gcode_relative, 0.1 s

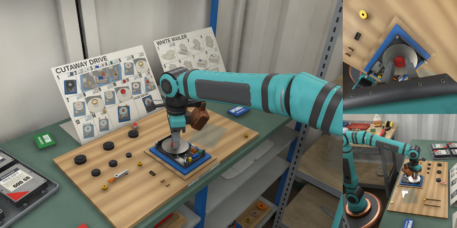R 620 -111 64, 0 0 -100, 68 -74 0, 29. Base. Camera 170 556 647, 50 -71 -51, -81 -58 1

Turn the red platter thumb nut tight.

G91 G1 X-0.4 Y-0.5 Z-0.1 A0.0 B0.0 C-2.1 S22.9
